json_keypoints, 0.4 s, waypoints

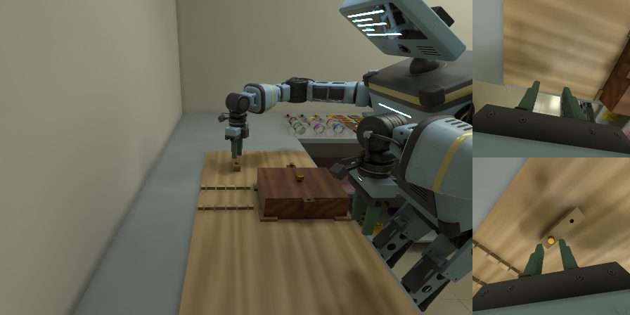R 606 -257 77, 0 1 -100, -51 -86 -1, 31. L 356 299 141, 0 0 -100, -1 -100 0, 45. Base. Camera 663 809 511, -5 -92 -39, -100 5 2
{"right": {"points": [606.2, -257.7, 197.0, 618.8, -235.0, 77.1, 592.9, -278.4, 76.8]}, "left": {"points": [356.2, 299.1, 261.2, 355.8, 266.6, 141.2, 356.5, 331.7, 141.3]}, "base": [0.0, 0.0, 0.000]}

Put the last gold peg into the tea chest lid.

{"right": {"points": [606.5, -257.6, 167.2, 619.2, -235.0, 47.4, 593.3, -278.4, 47.1]}, "left": {"points": [356.2, 299.1, 261.1, 355.8, 266.6, 141.1, 356.5, 331.7, 141.2]}}
